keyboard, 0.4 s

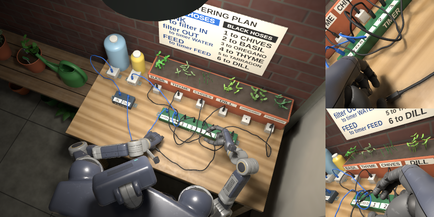R 186 1280 462, -81 51 29, 35 2 94, 28, tips 15 25 124, 24 68 125, 6 68 125, -10 40 66, -22 39 60. L -58 1485 477, 0 100 0, -65 -1 -76, 10, tips 17 -29 106, 18 -65 107, 6 -43 74, -10 -40 66, -22 -39 59. Base. Camera 2372, -1 91 42, 100 2 0

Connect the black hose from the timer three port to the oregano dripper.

R> d1 f1 L> f9 x1
